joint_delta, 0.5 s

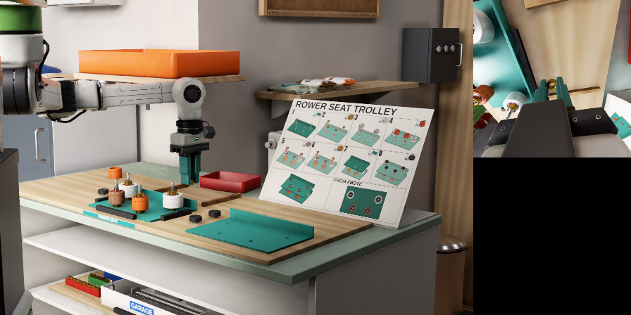R joints -1 80 86 80 -80 -93 -121, 734 -359 72, 0 0 -100, 67 -74 0, 20. Torso joints 427. Base. Camera -1092 -309 449, 98 -9 -17, -9 -100 0

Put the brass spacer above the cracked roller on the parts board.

R499466525488529537509514 B500500500
